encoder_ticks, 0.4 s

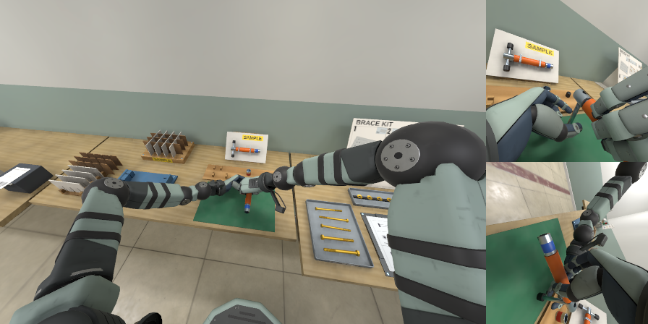R joints 130 -3 21 101 -21 -2 -84, 508 46 88, 40 6 -92, -8 100 3, 16, tips 13 24 105, 17 52 105, 3 53 105, -10 49 102. L joints 87 39 48 88 -27 -6 -15, 568 49 45, -7 -93 -35, -100 7 1, 12, tips 12 -22 105, 13 -57 105, 6 -36 62, -8 -34 55. Torso joints 674. Base. Camera 137 13 611, 71 11 -69, 15 -99 0
3527,2016,2286,3200,1806,2025,1094,16,13,24,105,17,52,105,3,53,105,-10,49,102,3034,2489,2596,3045,1737,1985,1877,12,12,-22,105,13,-57,105,6,-36,62,-8,-34,55,674,0,0,2048

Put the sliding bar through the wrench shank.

3520,2015,2284,3200,1805,2032,1089,1,13,45,98,17,40,101,4,47,102,-10,47,101,3034,2489,2596,3045,1737,1985,1877,12,13,-21,105,12,-57,105,6,-36,62,-8,-34,55,674,0,0,2048
